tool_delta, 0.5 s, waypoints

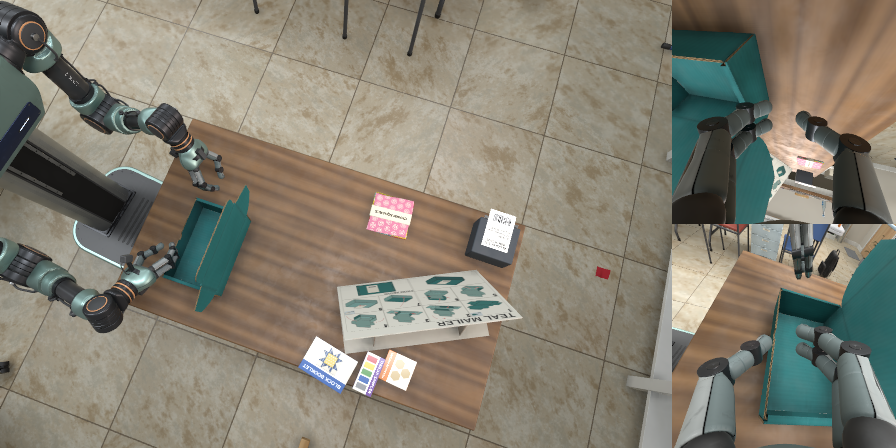R -473 1193 230, 36 53 77, 92 -32 -21, 26, tips 0 -22 145, 12 21 146, -12 21 147. L -357 1226 440, 35 86 -36, 39 21 89, 25, tips 0 22 145, 12 -21 146, -12 -20 146. Base. Camera 1327, 0 97 24, 100 1 0

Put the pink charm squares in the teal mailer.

R501500501500500500499t500500500i500499500m500500500 L501501499500500500499t500500500i500500500m500500500 B500500500
